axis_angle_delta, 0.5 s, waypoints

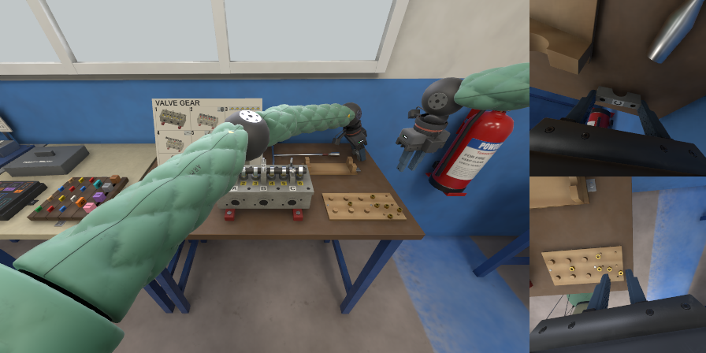R 654 -443 151, 0 0 -100, 14 -99 0, 28. L 924 -426 24, 6 -45 -89, 99 14 0, 71. Base. Head 0 39. Camera 149 -8 531, 77 0 -64, 0 -100 -1

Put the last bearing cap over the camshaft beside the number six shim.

right position: 0.0 0.0 0.0
left position: -4.6 5.9 7.1; rotation: 0.33 -0.35 -0.88 34.9; gripper: 6.1
base: 0.0 0.0 0.0
